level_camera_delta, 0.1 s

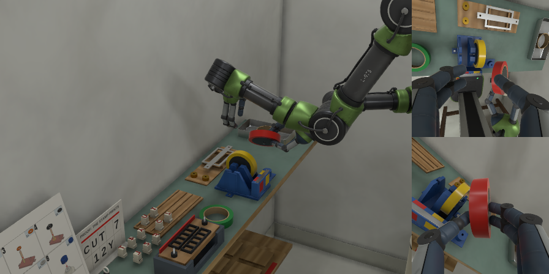R 215 894 1756, -83 40 39, 4 -65 76, 21, tips 0 -19 144, 12 19 147, -12 19 146. L 83 798 1711, 7 96 27, 49 -28 83, 42, tips 0 30 145, 12 -29 147, -12 -29 146. Base. Camera 1074, -1 45 89, 100 2 0

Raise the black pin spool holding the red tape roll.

R482489481477507510486t500514495i500488496m500488496 L500500500500500500499t500500500i500500500m500500500 B500500500
